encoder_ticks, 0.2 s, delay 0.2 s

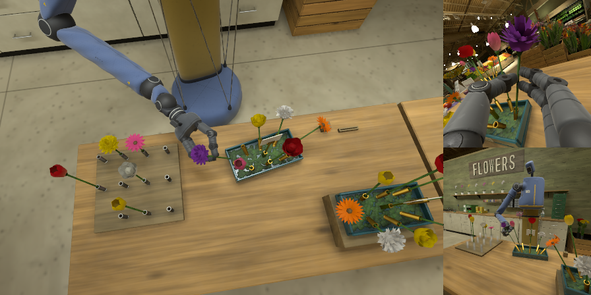R joints 3 38 -41 105 23 -1 153, 779 -167 955, 93 37 4, 33 -78 -53, 0, tips 0 -9 177, 15 12 178, -15 12 177. Torso joints 889. Base. Camera 1036 -212 1711, -33 10 -94, 32 95 -1
2084,2481,1579,3241,2306,2036,3791,0,0,-9,177,15,12,178,-15,12,177,889,0,0,2048

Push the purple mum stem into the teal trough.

2095,2465,1579,3227,2305,2037,3784,1,0,4,170,15,0,174,-15,2,173,889,0,0,2048
